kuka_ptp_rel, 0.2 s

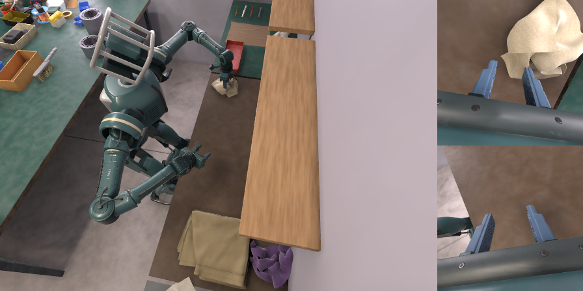R joints 70 83 -71 132 109 -45 -29, 374 -170 958, 27 72 -64, 94 -35 0, 50. L joints 93 74 -95 113 86 -91 32, 403 366 888, 1 10 -100, 13 99 10, 40. Torso joints 327. Base. Camera 543 -713 1929, -9 52 -85, 99 17 0

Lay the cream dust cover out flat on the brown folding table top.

L: PTP_REL {A1 -1.05, A2 -2.53, A3 -0.22, A4 -2.24, A5 -0.60, A6 0.94, A7 -1.10}
